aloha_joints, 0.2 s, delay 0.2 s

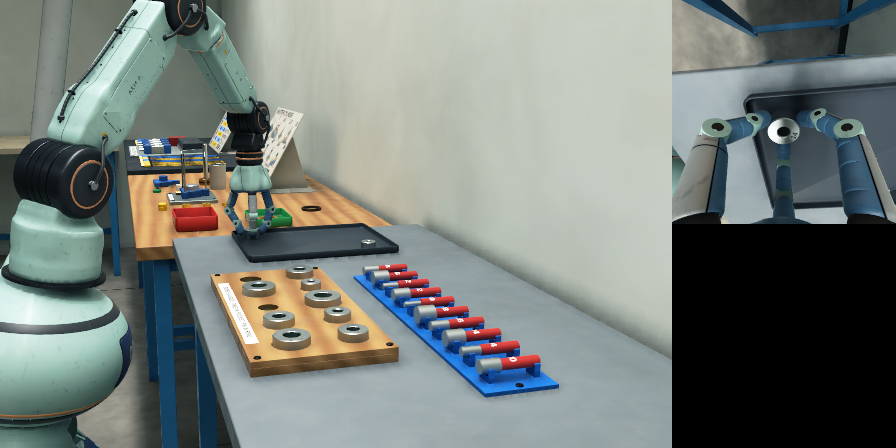R joints -45 27 102 -10 45 86, 335 349 11, 1 -1 -100, 82 -57 1, 35, tips 0 -25 146, 22 12 146, -23 13 146. Torso joints 243. Base. Camera 53 -1337 380, 27 94 -20, 96 -27 0
[-0.785, 0.472, 1.783, -0.176, 0.779, 1.509, 0.25, 0.000, -0.025, 0.146, 0.022, 0.012, 0.146, -0.023, 0.013, 0.146, 0.243, 0.000, 0.000, 0.000]

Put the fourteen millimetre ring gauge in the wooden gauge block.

[-0.786, 0.464, 1.781, -0.175, 0.789, 1.507, 0.11, 0.000, -0.009, 0.139, 0.001, 0.001, 0.134, 0.000, 0.000, 0.134, 0.243, 0.000, 0.000, 0.000]
